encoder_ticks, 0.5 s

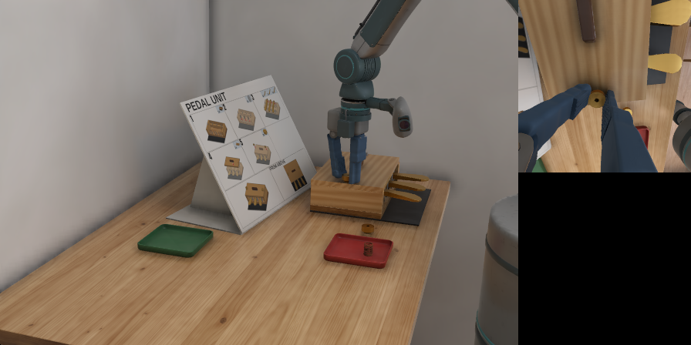R joints -61 41 103 -1 37 -99, 295 481 93, 0 -2 -100, -32 -95 2, 24. Torso joints 253. Base. Camera -1160 123 561, 89 35 -30, 38 -93 2
1349,2511,3218,2035,2470,923,24,253,0,0,2048

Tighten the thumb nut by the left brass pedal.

1337,2517,3205,2046,2477,1656,13,253,0,0,2048
